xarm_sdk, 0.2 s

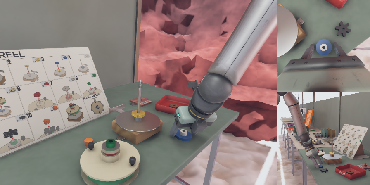R 491 -77 17, 42 -27 -87, -54 -84 0, 69. Camera 243 425 333, 64 -69 -32, -72 -69 6
arm.set_servo_cartesian([491.2, -76.7, 16.9, -179.8, -30.0, -32.9])
arm.set_gripper_position(533)

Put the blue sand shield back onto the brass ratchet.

arm.set_servo_cartesian([491.1, -76.6, 17.0, -179.8, -29.9, -32.9])
arm.set_gripper_position(224)
